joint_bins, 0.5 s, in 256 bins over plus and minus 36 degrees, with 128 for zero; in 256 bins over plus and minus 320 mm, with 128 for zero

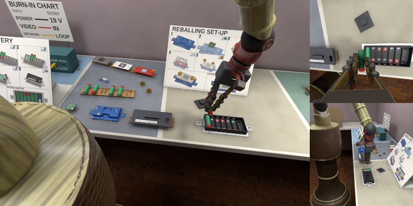R joints 35 41 31 72 11 46 -60, 553 -313 103, -7 21 -98, 29 -93 -22, 17. Torso joints 356. Base. Camera 19 -302 569, 67 28 -69, 41 -91 2

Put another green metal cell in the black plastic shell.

136 152 123 108 129 134 121 1 128 128 128 128
